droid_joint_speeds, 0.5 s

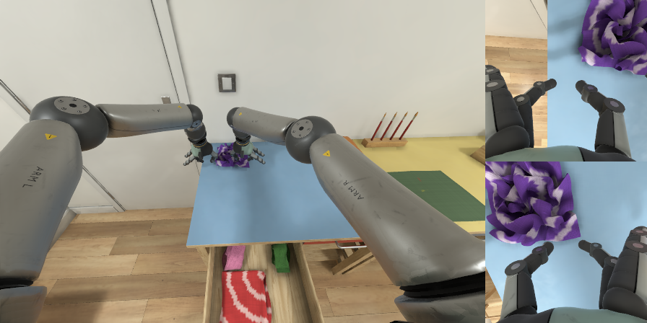R joints 96 -10 -130 38 -58 20 -117, 751 -22 851, 29 -3 -96, -10 -99 0, 40, tips 0 -30 145, 23 99 133, 0 28 147, -23 103 129. L joints 103 16 -126 66 -54 10 -124, 730 161 861, 29 0 -96, 0 -100 0, 30, tips 0 25 145, 23 -101 131, 0 -23 146, -23 -101 131. Torso joints 680. Base. Camera 139 -1 1411, 72 -2 -69, -3 -100 0

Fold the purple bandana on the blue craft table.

[-0.16, -0.12, -0.15, -0.27, 0.11, 0.10, -0.06, 0.69, 0.000, 0.000, 0.000, 0.000, 0.000, 0.000, 0.000, 0.000, 0.000, 0.000, 0.000, 0.000, 0.00, 0.00, 0.00, 0.00, 0.00, 0.00, 0.00, 0.76, 0.000, 0.000, 0.000, 0.000, 0.000, 0.000, 0.000, 0.000, 0.000, 0.000, 0.000, 0.000, 0.000, 0.000, 0.000, 0.000]
